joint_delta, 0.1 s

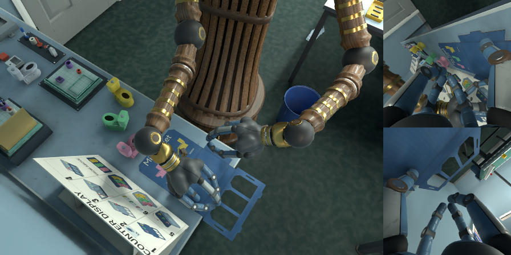R joints -29 49 39 54 24 -81 -78, 886 137 100, 22 77 -60, 17 57 80, 97, tips 0 -101 182, 15 0 179, 0 15 179, -15 0 179. L joints 55 47 -79 93 94 -70 -62, 695 86 123, 5 -82 -57, -4 57 -82, 105, tips 0 110 179, 15 0 179, 0 -15 179, -14 0 179. Torso joints 367. Camera 1127 120 1007, -46 -12 -88, -29 96 2

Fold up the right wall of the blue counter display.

R501497508490514507487508t500492497i500500500m500500500r500500500 L500500500500500500501501t500500500i500500500m500500500r500500500
